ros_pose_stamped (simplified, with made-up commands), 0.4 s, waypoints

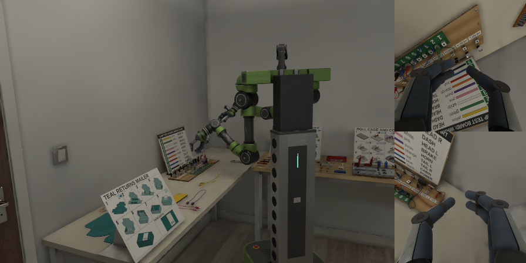R 748 204 1125, 41 71 -57, 89 -16 43, 19, tips 0 -18 145, 12 17 147, -12 17 147. L 340 524 980, 24 41 -88, -36 88 32, 21, tips 0 20 145, 12 -19 146, -12 -18 147. Base. Camera -1844 975 1500, 96 -21 -17, -22 -97 -4
right_pose: {position: {x: 0.7480, y: 0.2040, z: 1.1246}, orientation: {x: -0.617, y: -0.637, z: -0.448, w: 0.115}}
right_gripper: {position: 0.0186}
right_thumb: {thumb_x: 0.0000, thumb_y: -0.0184, thumb_z: 0.1454}
right_index: {index_x: 0.0115, index_y: 0.0173, index_z: 0.1468}
right_middle: {middle_x: -0.0115, middle_y: 0.0173, middle_z: 0.1467}
left_pose: {position: {x: 0.3395, y: 0.5242, z: 0.9803}, orientation: {x: -0.155, y: 0.956, z: 0.191, w: 0.158}}
left_gripper: {position: 0.0213}
left_thumb: {thumb_x: 0.0000, thumb_y: 0.0198, thumb_z: 0.1454}
left_index: {index_x: 0.0115, index_y: -0.0189, index_z: 0.1464}
left_middle: {middle_x: -0.0115, middle_y: -0.0183, middle_z: 0.1468}
base: {forward: 0.0000, left: 0.0000, turn_left: 0.000}

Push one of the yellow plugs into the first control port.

right_pose: {position: {x: 0.7484, y: 0.2048, z: 1.1243}, orientation: {x: -0.617, y: -0.637, z: -0.447, w: 0.115}}
right_gripper: {position: 0.0184}
right_thumb: {thumb_x: 0.0000, thumb_y: -0.0184, thumb_z: 0.1453}
right_index: {index_x: 0.0115, index_y: 0.0169, index_z: 0.1467}
right_middle: {middle_x: -0.0115, middle_y: 0.0174, middle_z: 0.1466}
left_pose: {position: {x: 0.3399, y: 0.5249, z: 0.9798}, orientation: {x: -0.155, y: 0.956, z: 0.190, w: 0.159}}
left_gripper: {position: 0.0208}
left_thumb: {thumb_x: 0.0000, thumb_y: 0.0198, thumb_z: 0.1456}
left_index: {index_x: 0.0115, index_y: -0.0191, index_z: 0.1464}
left_middle: {middle_x: -0.0115, middle_y: -0.0176, middle_z: 0.1464}
base: {forward: -0.0043, left: -0.0017, turn_left: 0.207}
